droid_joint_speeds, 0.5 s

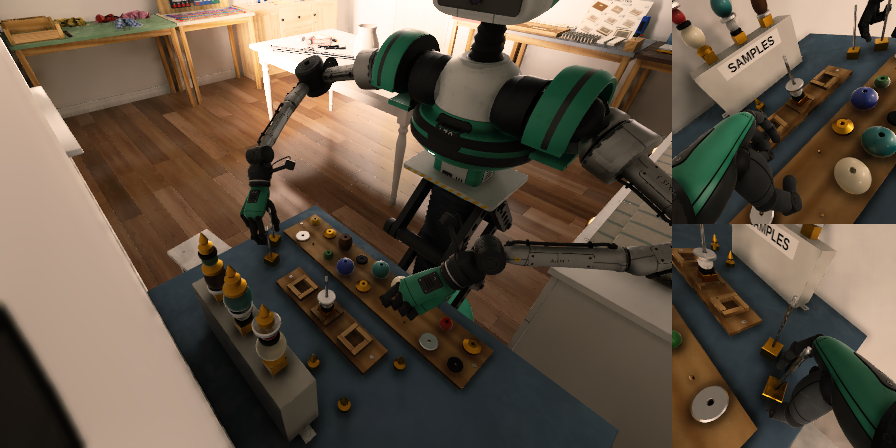R joints 46 74 -67 100 99 -34 -12, 456 -275 39, -13 26 -96, 89 45 0, 43, tips 15 18 124, 24 75 126, 6 76 125, -10 40 66, -22 39 59. L joints 42 74 -67 131 46 -38 48, 379 138 77, -7 -27 -96, -92 38 -3, 30, tips 16 -16 107, 16 -78 107, 6 -44 74, -10 -40 66, -22 -39 59. Torso joints 295. Base. Camera 797 381 702, -50 -56 -66, -75 66 1

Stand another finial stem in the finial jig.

[-0.04, -0.04, -0.01, -0.06, 0.01, 0.03, -0.05, 0.62, 0.001, 0.004, -0.001, 0.001, -0.002, 0.000, 0.000, -0.004, 0.000, 0.000, 0.002, -0.001, 0.002, 0.000, 0.000, 0.00, 0.00, 0.00, 0.00, 0.00, 0.00, 0.00, 0.69, 0.000, 0.000, 0.000, 0.000, 0.000, 0.000, 0.000, 0.000, 0.000, 0.000, 0.000, 0.000, 0.000, 0.000, 0.000, 0.000, 0.000, 0.000, 0.000]
